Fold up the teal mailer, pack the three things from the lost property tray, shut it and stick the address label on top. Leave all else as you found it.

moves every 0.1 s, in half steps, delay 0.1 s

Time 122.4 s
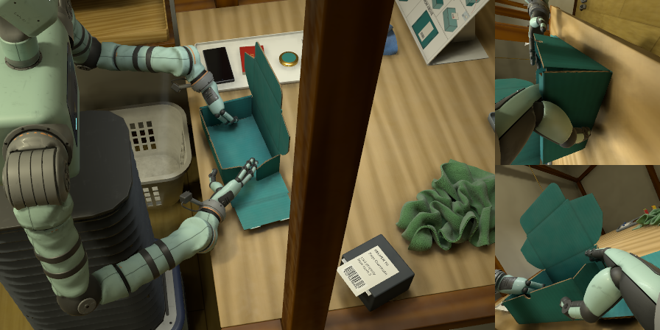C553 R482806482482519597596482522080t512515601i520611591m503617596e408796395 L486817535555581517469501595011t510474603i518450603m504450604e389789571

hold
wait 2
L504524501
L504526501
Li500499501
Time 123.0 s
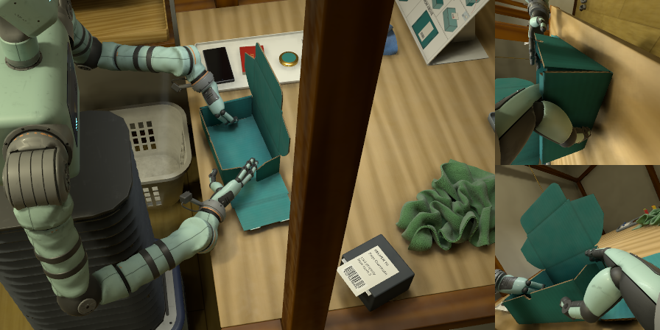C553 R482806481482519597596482522080t512515601i520612591m503617596e408796395 L486817535555582517469501595011t510474604i518450603m504450604e389790571

hold
hold
hold
Li500499500
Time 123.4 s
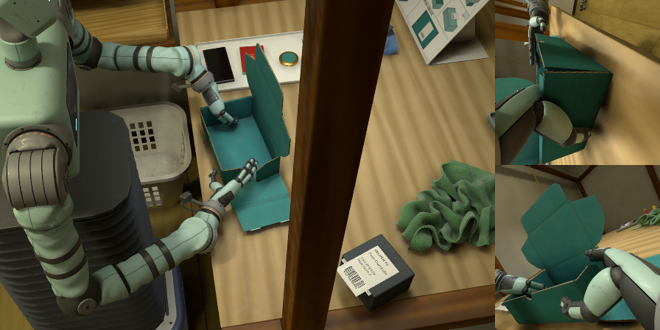C553 R482806481482518597596482522080t512515601i520612591m503617596e408796395 L486818534555582517469501595011t510475604i517451603m504450604e389790571

hold
hold
L504512503499504492500
L504500503496506489500
L504488503494506489500
